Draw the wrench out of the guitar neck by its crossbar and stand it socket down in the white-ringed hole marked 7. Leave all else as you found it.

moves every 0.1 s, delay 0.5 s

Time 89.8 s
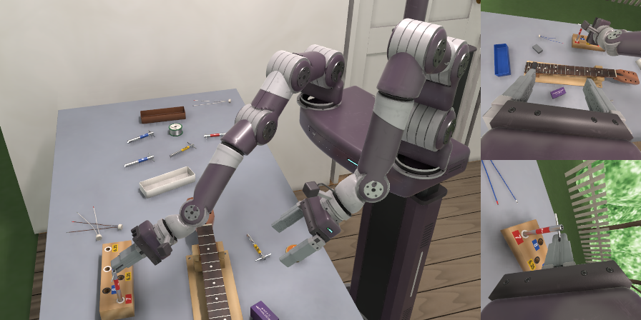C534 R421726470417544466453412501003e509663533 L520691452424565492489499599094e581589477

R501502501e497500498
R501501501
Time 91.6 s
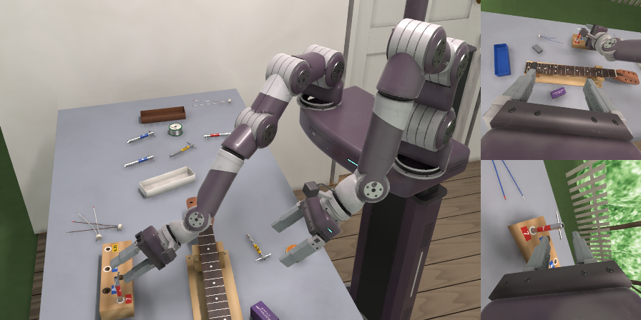C534 R424731471417544466453412501045e509664533 L519691451424565492489499599094e581589476

R511484506
R505492503
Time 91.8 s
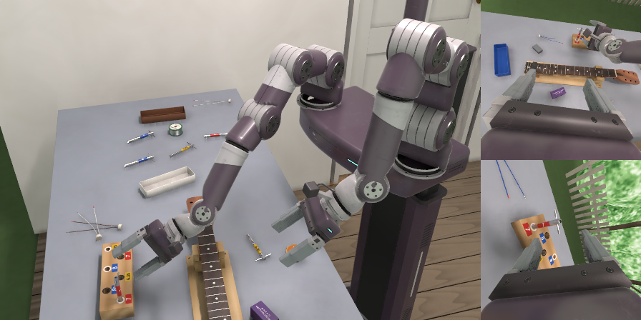C534 R429725475417544465453412501092e513653536 L520691452424565492489499599094e581589476

R502497502
hold
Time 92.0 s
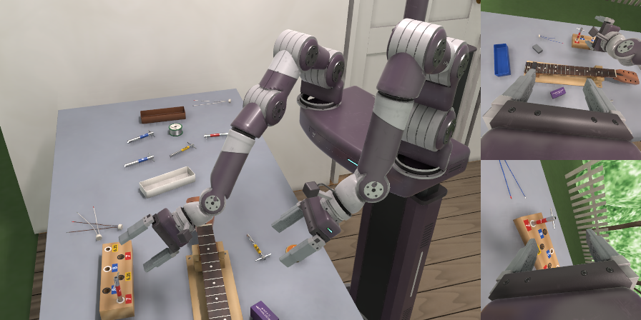C534 R434720477417544465453412501094e515649537 L520691452424565492489499599094e581589476

hold
hold
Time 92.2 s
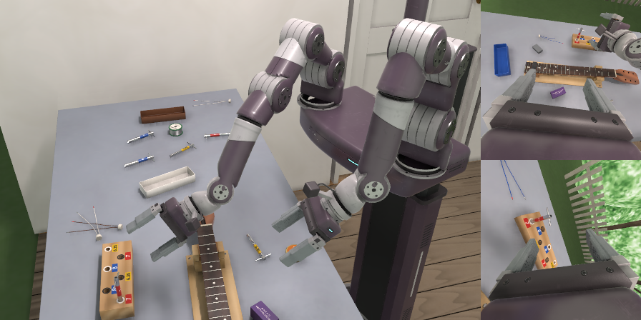C534 R439714479417544465453412501094e518640539 L520691452424565492489499599094e581589476

hold
hold
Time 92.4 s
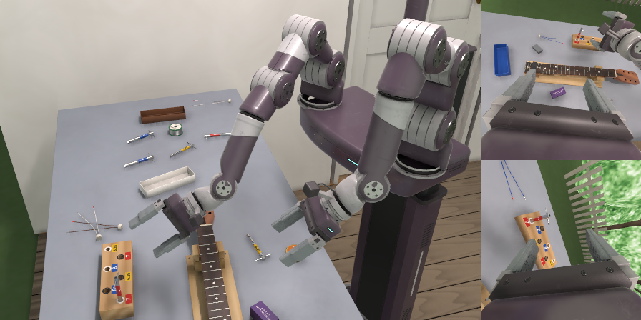C534 R439713479417544465453412501094e519640539 L520691452424565492489499599094e581589476

hold
hold
